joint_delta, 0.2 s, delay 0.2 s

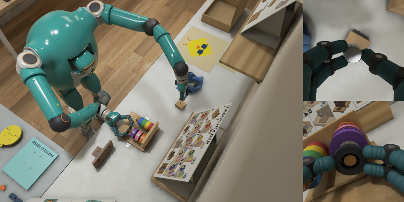R joints 84 39 -114 107 -24 -98 -116, 556 -115 66, 100 0 -3, -1 -90 -43, 31, tips 0 -29 129, 12 18 131, -12 19 131. L joints 99 43 -82 52 -92 76 -40, 679 233 111, 19 8 -98, 33 -94 -1, 15, tips 0 18 145, 12 -16 145, -12 -14 145. Torso joints 457. Base. Camera 959 -486 1298, -30 42 -86, 80 61 2

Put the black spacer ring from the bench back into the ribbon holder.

R515495499465516534514485t500508497i500492496m500493497 L501501500502500500501485t500487494i500512495m500508497 B500500500
